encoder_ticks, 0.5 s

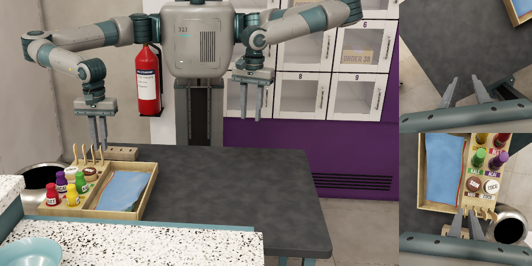R joints 88 53 -93 106 88 -86 57, 585 -316 112, 0 0 -100, -7 -100 0, 16. L joints 112 40 -110 118 -78 77 48, 529 185 199, 1 -1 -100, -43 -91 0, 38. Torso joints 711. Base. Camera 1843 41 731, -91 -2 -41, -2 100 -1
3052,2656,994,3258,3045,1069,2700,16,3323,2508,794,3389,1158,2924,2594,38,711,0,0,2048

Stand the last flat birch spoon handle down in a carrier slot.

3125,2696,1040,3320,3118,983,2723,36,3323,2508,794,3389,1158,2924,2595,38,711,0,0,2048
